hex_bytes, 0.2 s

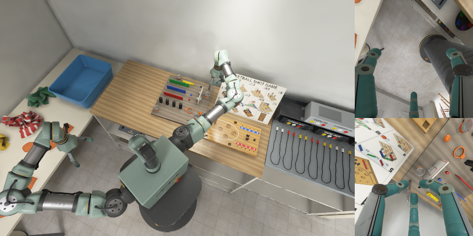R 266 1068 889, 0 100 0, -98 0 21, 28, tips 0 -22 146, 19 11 146, -19 11 146. L -525 948 334, 0 100 0, 71 0 71, 142, tips 0 82 147, 71 -41 147, -71 -41 147. Base. Camera 1277, 0 87 49, 100 0 0

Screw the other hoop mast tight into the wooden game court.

66586D7FB7FD8047F2CD6800800800800800800800800800800800800800800800000800800800800800800800800800800800800
